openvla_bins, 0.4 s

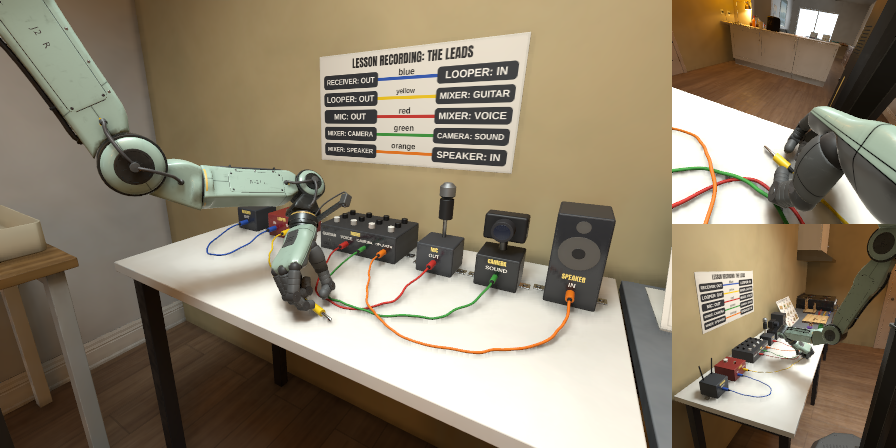R -35 160 698, 37 93 5, -54 26 -80, 14, tips 22 33 129, 23 79 131, 8 52 90, -14 49 79. Base. Camera 375, -1 -96 -30

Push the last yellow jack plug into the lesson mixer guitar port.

126 142 130 128 134 131 14 128 131 128 128 123 128 128 128 128 128 128 128 128 128 128
